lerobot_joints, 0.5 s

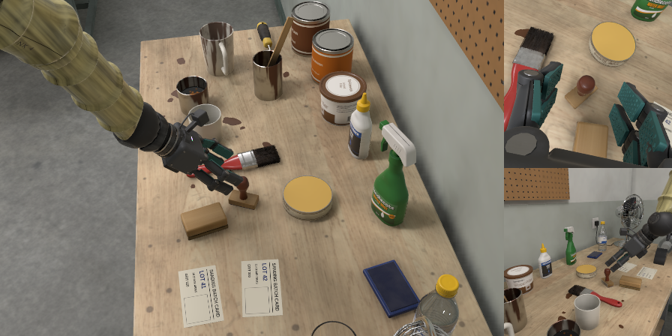R joints 141 21 2 117 -124 -35 -44, 766 -416 116, 54 -40 -74, -60 -80 0, 70. Torso joints 692. Camera 182 -995 965, 53 45 -72, 62 -79 -5
{"j1.pos": 141.5, "j2.pos": 20.5, "j3.pos": 1.7, "j4.pos": 117.4, "j5.pos": -123.5, "j6.pos": -35.5, "j7.pos": -44.1, "grip.pos": 62, "t1.pos": 692.3}

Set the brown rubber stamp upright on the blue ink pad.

{"j1.pos": 139.7, "j2.pos": 21.1, "j3.pos": 2.0, "j4.pos": 116.2, "j5.pos": -125.0, "j6.pos": -35.7, "j7.pos": -43.2, "grip.pos": 62, "t1.pos": 692.2}
